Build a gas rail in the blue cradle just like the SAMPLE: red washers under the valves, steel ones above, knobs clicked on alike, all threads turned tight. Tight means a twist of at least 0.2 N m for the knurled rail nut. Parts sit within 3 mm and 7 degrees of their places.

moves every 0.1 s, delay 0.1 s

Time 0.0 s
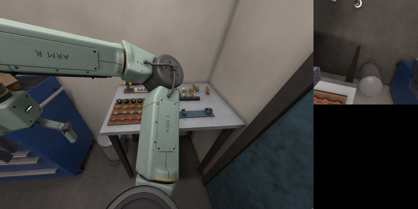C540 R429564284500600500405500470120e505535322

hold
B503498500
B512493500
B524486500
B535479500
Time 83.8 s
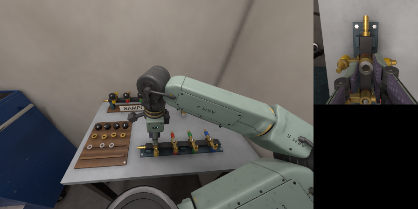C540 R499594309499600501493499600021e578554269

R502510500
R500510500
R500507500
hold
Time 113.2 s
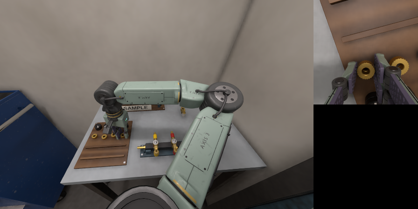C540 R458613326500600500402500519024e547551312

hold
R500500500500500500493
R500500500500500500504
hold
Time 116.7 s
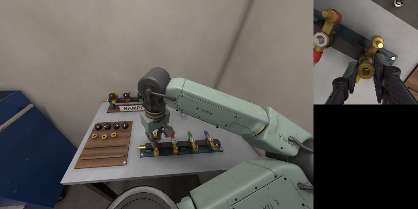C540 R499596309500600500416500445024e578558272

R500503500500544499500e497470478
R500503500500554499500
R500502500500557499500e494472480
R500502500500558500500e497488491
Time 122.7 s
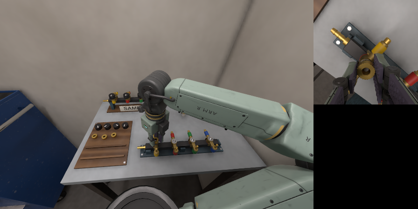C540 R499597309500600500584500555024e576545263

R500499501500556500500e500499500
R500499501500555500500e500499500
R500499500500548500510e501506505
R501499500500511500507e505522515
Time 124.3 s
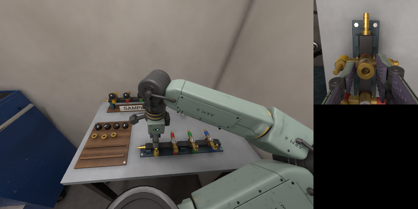C540 R499596309500600500471500596031e578556270

R500500500500444500500e500499500
R500500500500444500500e499496498
R500500500500444500500e499496498
R500500500500444500500e500502502
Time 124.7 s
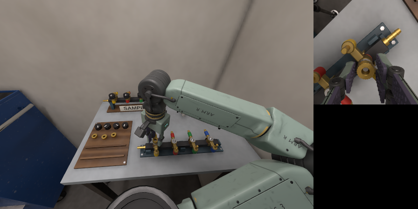C540 R499596309500600500409500542031e578555270

R500500500500444500500e501502501
R500500500500444500500e500501501
R500500500500448500500e501511508
R500500500500467500500
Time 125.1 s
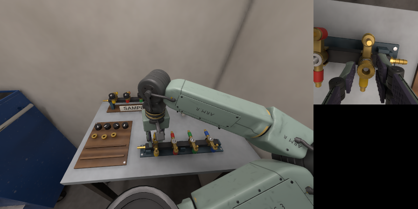C540 R499596309500600500407500463031e578557272

R500500500500488500500
hold
R500500500500500500500
hold
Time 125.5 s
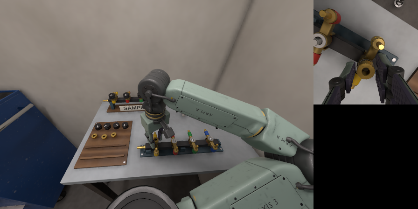C540 R499596309500600500417500445031e578559273

R500500500500504500489
R500500500500523500500
R500500500500544500500e497470479
R500500500500555500500
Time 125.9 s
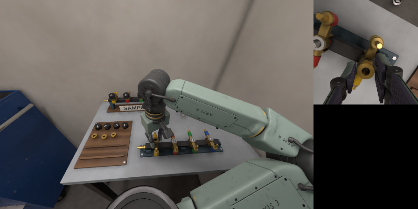C540 R499596309500600500410500457025e578557271

R500500500500557500500e494471479
R500500500500555500500e496484488
R500500500500555500500e499495495
R500500500500556500500e500499499
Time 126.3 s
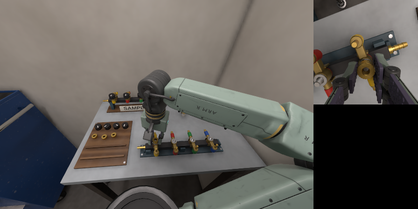C540 R499597309500600500411500545024e576545262

R500500500500557500500e500501501
R500499500500556500500e501503502
R500499500499557500500e500501501
R500499500499556500500e500501502
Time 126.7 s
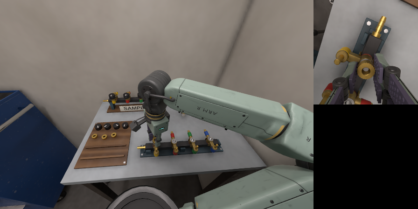C540 R499597309500600500474500597024e576546263

R500499500500557500500e499498499
R500499500500556500500e500500499
R500499500500556500500e499499499
R500499501500555500500e499499501
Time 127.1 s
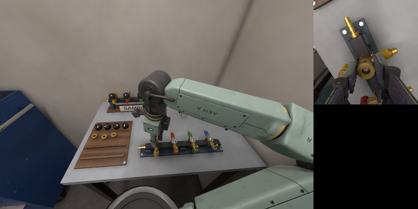C540 R499597309499600500554500584024e576545262

R500499501500557500500e499501503
R500499501500557500500e500501502
R500499501500556500500e498496498
R500499501500556500500e499497499
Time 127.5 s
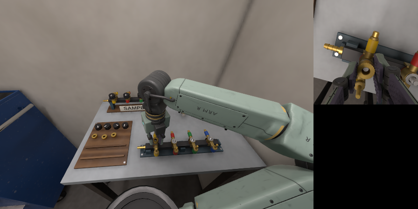C540 R499597309500600500599500516024e576545262

R500499501500548500510e501503503
R500499501500510500507
R500499500500469500500
R500500500500448500500
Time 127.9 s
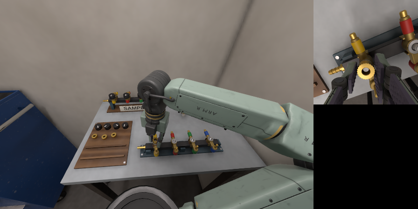C540 R499596309500600500598500479031e578551266

R500501500500444500500e503519513
R500500500500444500500e500504503
R500500499500444500500e499498499
R500500500500443500500e499496498
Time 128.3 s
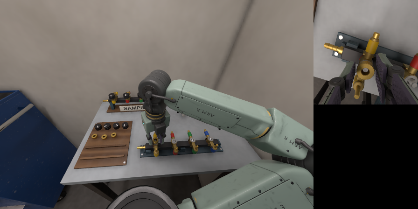C540 R499596309499600500582501557031e578555270

R500500500500443500500e500497499
R500500500500444500500e501503502
R500500500500444500500e501502501
R500500500501444500500e500500500
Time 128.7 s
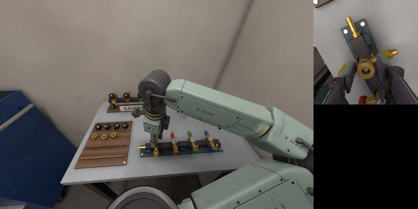C540 R499596309499600499512501599031e578555270

R500500500501444500500e500499499
R500500500500443500500e500500500
R500500500500444500500e499497499
R500500500500444500500e500500501
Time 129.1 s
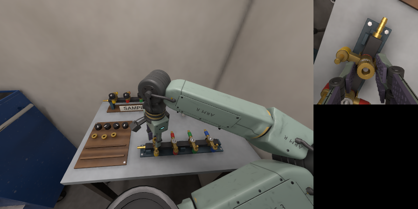C540 R499596309500600500435500576031e578555270

R500500500500444500500e500503503
R500500500500444500500e500501501
R500500500500444500500e500497498
R500500500500443500500e501498498
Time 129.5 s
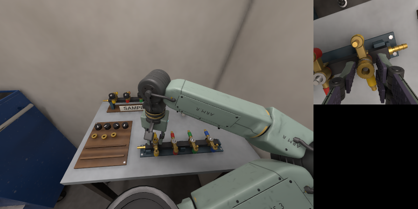C540 R499596309500600500400500503031e578555270

R500500500500451500489e500502502
R500500500500491500500
R500500500500531500500e496475482
R500500500500552500500
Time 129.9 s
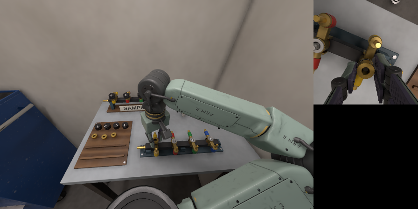C540 R499596309500600500406500465024e577551267

R500500499500557500500e494476483
R500500500500557500500e498493495
R500500500500556500500e500500499
R500500500500556500500e499502502
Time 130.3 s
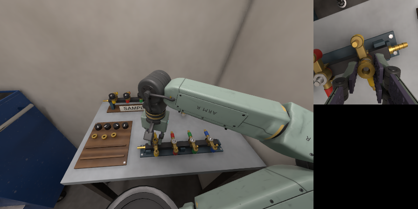C540 R499597309500600500407500536024e576545263

R499500500500556500500e499499500
R499500500500557500500e500500501
R499499500499557500500e500499501
R499499500499556500500e500500501
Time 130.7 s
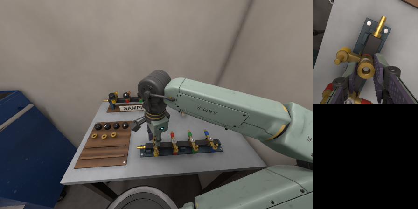C540 R499597309500600500474500597024e576545263

R500499500500556500500e500502502
R500499501500557500500e500501501
R500499501500556500500e500501502
R500499501500557500500e499498499
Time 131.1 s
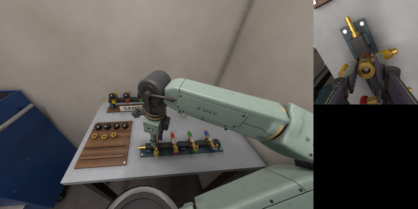C540 R499597309500600500554500584024e576546263

R500499501500556500500e498495497
R500499501500557500500e499497498
R500499501500556500500e500501501
R500499501500556500500e500500501
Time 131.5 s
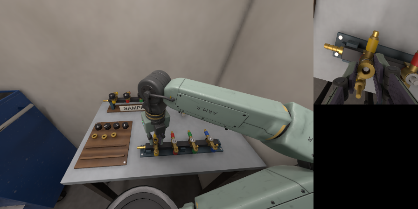C540 R499597309500600500599500516024e576545262

R501499501500553500500e499500501
R501499501500534500500e500501501
R501499500500512500500
hold
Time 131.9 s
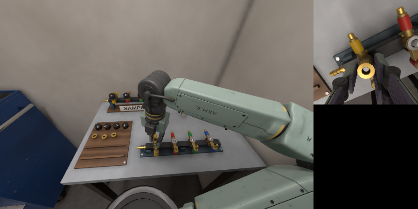C540 R499597309500600500590500457024e576545262

hold
R501499500500476500510
R501499500500453500507
R501499501500444500500e505528520
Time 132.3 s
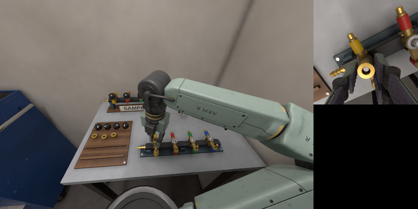C540 R499597309500600500598500478025e578551267

R500500500500444500500e502516512
R499500500501444500500e501507505
R500500500501444500500e500501501
R500500500500443500500e500497498
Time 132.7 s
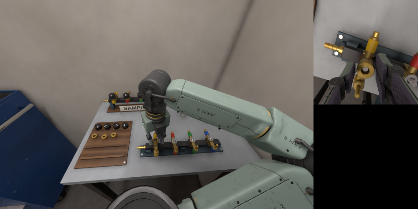C540 R499596309499600500582500557031e578556270

R500500500500443500500e499498499
R500500500500444500500e499496498
R500500500500443500500e500500501
R500500500500444500500e500503503
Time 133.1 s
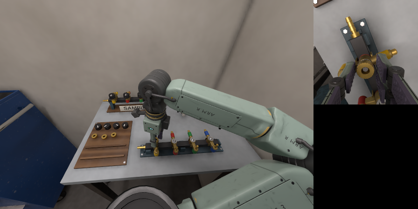C540 R499596309500600500512500599031e578555270

R500500500500444500500e501502501
R500500500500443500500e500497498
R500500500500443500500e500496498
R500500500500444500500e501503502
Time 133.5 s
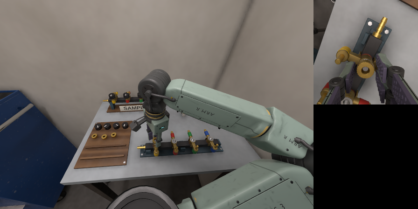C540 R499596309500600499434500575031e578555270

R500500500500445500500e501502501
R500500500500445500500e500500500
R500500500500444500500e501499499
R500500500500444500500e500499500
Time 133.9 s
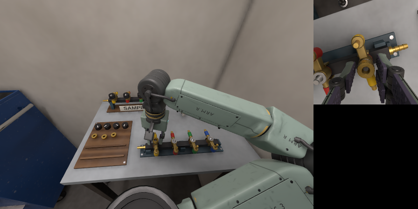C540 R499596309500600499401500513031e578555270

R500500500500451500489e501503502
R500500500500490500500
R500500500500532500500e497475482
R500500500500552500500
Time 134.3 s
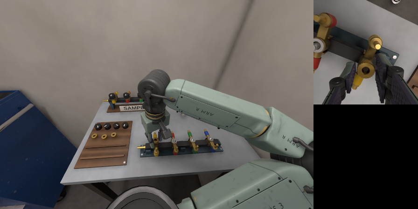C540 R499596309500600499406500466025e578551267

R500500500500556500500e495477483
R500499500500557500500e498494494
R500499500500557500500e500500499
R500499500500557500500e499496497
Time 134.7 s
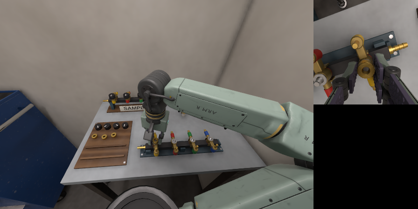C540 R499596309500600500411500545024e576546263

R500499500500557500500e499497498
R499499500500555500500e499499500
R499499500500555500500e500500501
R499499500500556500500e500501502
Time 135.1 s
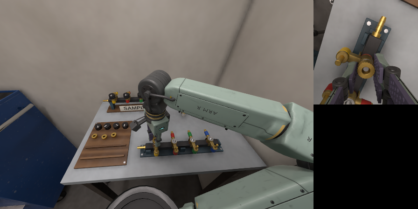C540 R499597309500600500474500597024e576545262

R500499501500557500500e500500500
R500499501500556500500e500502502
R500499501500556500500e499499500
R500499501500557500500e500499500
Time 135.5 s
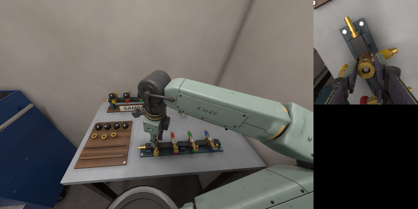C540 R499597309500600500554500584024e576545263

R500499501500557500500e500499499
R500499501500555500500e500500500
R500499501500555500500e501502502
R500499501500557500500e501501501
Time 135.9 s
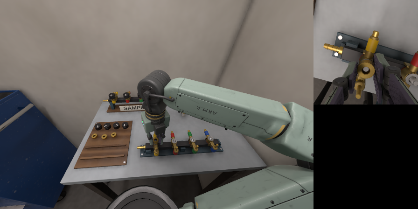C540 R499596309500600500599500517024e576545263

R500499501500549500510e502503502
R500499500500511500507e504516511
R501499500500469500500
R500500500500448500500e506527518
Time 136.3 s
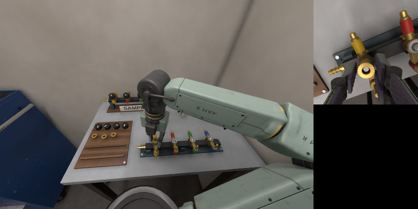C540 R499596309500600500598500479031e578552267

R500500500500444500500e502515511
R500500500500444500500e500503503
R500500500500443500500e500499500
R500500500500444500500e500499500
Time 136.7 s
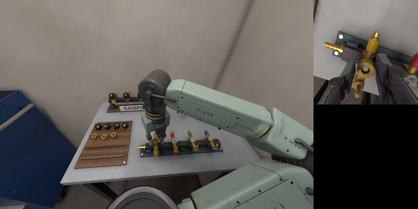C540 R499596309500600500582500558031e578555270

R500501500500444500500e500501501
R500500500500444500500e500498498
R500500500500444500500e500500500
R500500500500443500500e500499500
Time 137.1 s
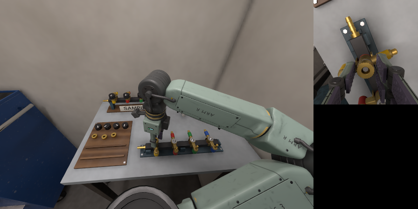C540 R499596309500600500513500599031e578555270

R500500500500443500500e500499500
R500500500500445500500e501499499
R500500500500444500500e500500501
R500500500500444500500e501498498
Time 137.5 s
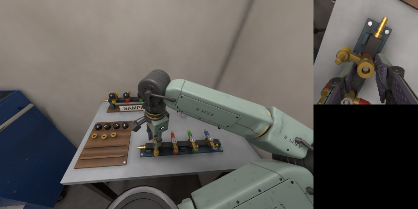C540 R499596309500600499435500576031e578555270

R500500500500443500500e500500500
R500500500500443500500e500502502
R500500500500443501500e500502501
R500500500500444500500e500497498
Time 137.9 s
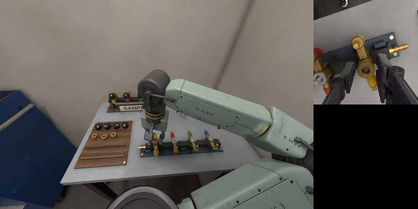C540 R499596309500600500400500503031e578555270

R500500500500447500500e501506504
R500500500500467500500
R500500500500488500500
hold
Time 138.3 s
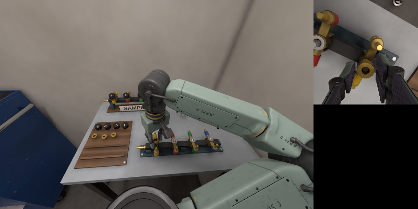C540 R499596309500600500416500445031e578558272

hold
hold
hold
R500500500500523500489e499484488
R500500500500546500500
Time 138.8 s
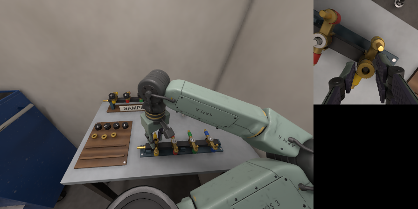C540 R499596309500600500415500448031e578555270

R500499500500556500500e493464474
R500500500500556500500e495476482
R500500500500555500500e498491493
R500500500500555500500e501501500
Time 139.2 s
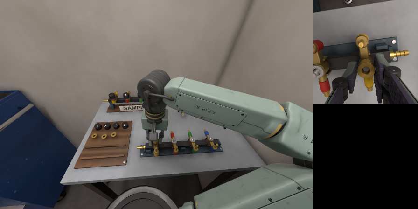C540 R499596309500600500403500526024e576545263

R500500500500557500495e500499499
R500499500500557500500e500500499
R500499500500556500500e500500499
R500499500500557500500e500501500
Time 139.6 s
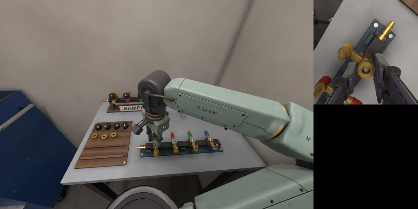C540 R499596309500600500455500589024e576545263

R500499500500556500500e500502502
R500499501500557500500e500501501
R500499501500556500500e500501502
R500499501500556500500e499498499
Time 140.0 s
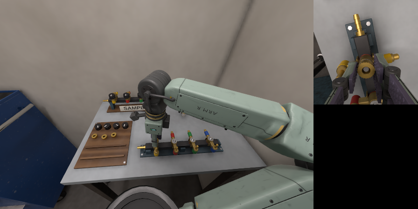C540 R499597309500600500536500593024e577546263

R500499501500556500500e498495497
R500499501500556500500e499497498
R500499501500556500500e500501502
R500499500500557500500e500500501
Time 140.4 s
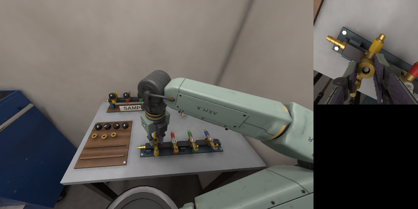C540 R499597309500600500593500537024e576545262

R500499500500557500500e500501501
R501499500499548500510e499499500
R501499500499512500507
R500499500500472500500
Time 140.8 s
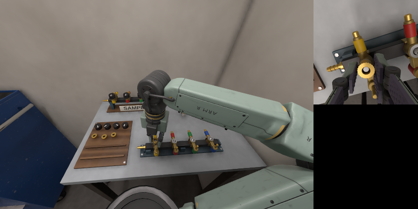C540 R499596309500600500595500468025e576545262

R500500500500453500500
R500501500500449500500e504525518
R500500500500450500500e502512509
R500500500500450500500e501504503
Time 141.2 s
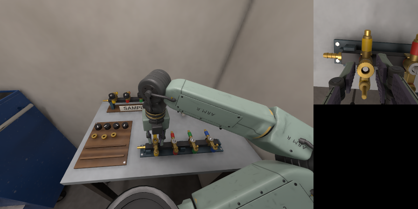C540 R499596309500600500595501532031e578556270

R500500500500450500500e500498499
R500500500500449500500e500497498
R500500500500450500500e500499500
R500500500500449500500e501502501
